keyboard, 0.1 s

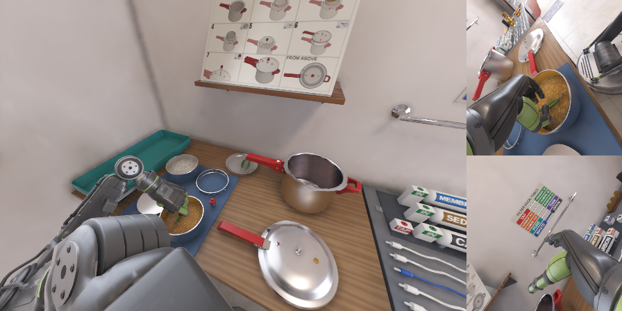R 448 179 90, -17 -16 97, 98 -10 16, 96, tips 15 -12 123, 21 106 124, 4 106 125, -13 107 122, -28 104 102. L -192 492 306, 3 99 13, -95 -1 31, 6, tips 18 -32 106, 18 -63 108, 7 -43 74, -10 -41 66, -21 -39 59. Base. Head 43 38. Camera 553, 0 61 79, 100 0 0

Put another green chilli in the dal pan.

L> r1 w1 z3 thumb -1 3 1 index -1 -3 0
